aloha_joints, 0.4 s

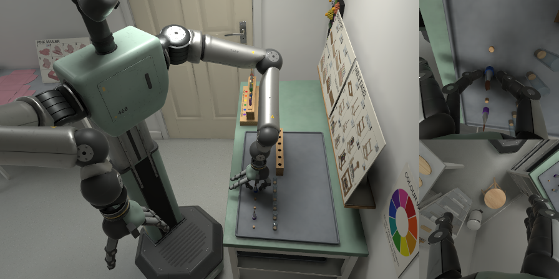R joints 138 44 -131 113 -74 29 61, 488 -274 424, 0 0 -100, 0 100 0, 126, tips 0 -75 145, 23 74 147, 0 74 147, -23 74 147. L joints 66 48 -105 99 -61 -16 -5, 417 254 34, -7 -4 -100, 79 61 -8, 22, tips 0 21 145, 23 -101 131, 0 -19 147, -23 -102 129. Torso joints 929. Base. Camera 932 -333 1114, -57 43 -70, 69 71 -12
[1.158, 0.833, -1.828, 1.722, -1.057, -0.275, -0.083, 0.18, 0.000, 0.021, 0.145, 0.023, -0.101, 0.131, 0.000, -0.019, 0.147, -0.023, -0.102, 0.129, 2.416, 0.765, -2.282, 1.969, -1.284, 0.502, 1.063, 1.00, 0.000, -0.075, 0.145, 0.023, 0.074, 0.147, 0.000, 0.074, 0.147, -0.023, 0.074, 0.147, 0.929, 0.000, 0.000, 0.000]

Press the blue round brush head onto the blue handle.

[1.159, 0.834, -1.828, 1.723, -1.057, -0.275, -0.083, 0.06, 0.000, 0.014, 0.145, 0.023, -0.103, 0.129, 0.000, -0.011, 0.147, -0.023, -0.103, 0.130, 2.416, 0.764, -2.282, 1.968, -1.284, 0.502, 1.063, 1.00, 0.000, -0.075, 0.145, 0.023, 0.074, 0.147, 0.000, 0.074, 0.147, -0.023, 0.074, 0.147, 0.929, 0.000, 0.000, 0.000]
